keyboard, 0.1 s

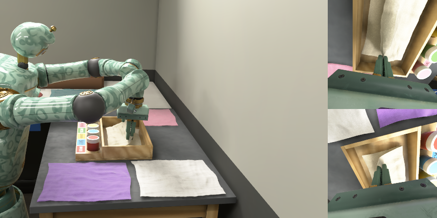R -95 522 1333, -8 100 -1, -98 -8 -18, 2. L -131 521 1524, -8 100 -2, -98 -9 -18, 2. Base. Camera 585, 2 29 96, 100 -6 0

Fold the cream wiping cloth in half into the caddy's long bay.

R> d4 f6 w1 j1 x1 L> d4 f6 w1 j1 x2
